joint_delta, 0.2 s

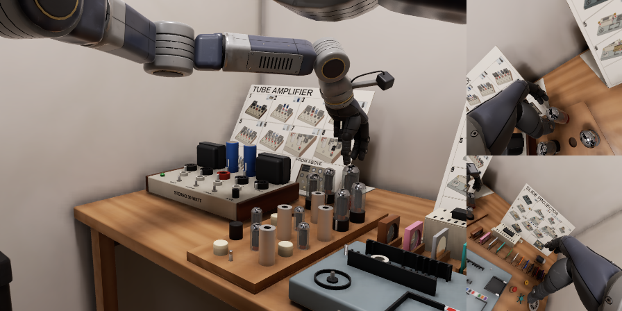R joints 65 78 -52 106 67 -98 27, 481 -314 332, 0 0 -100, 100 0 0, 96, tips 15 -12 123, 21 106 124, 4 106 125, -13 107 122, -28 104 102. L joints 13 79 -85 51 49 -62 54, 703 92 136, 0 0 -100, -99 -12 0, 45, tips 15 -17 124, 24 -76 126, 7 -77 126, -10 -40 66, -21 -39 60. Torso joints 620. Base. Camera -147 -355 342, 71 67 -22, 69 -73 0

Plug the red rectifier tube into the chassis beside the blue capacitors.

L501486497497490512504501t500500501i500500500m500500500r500500499l500500500 B500500500
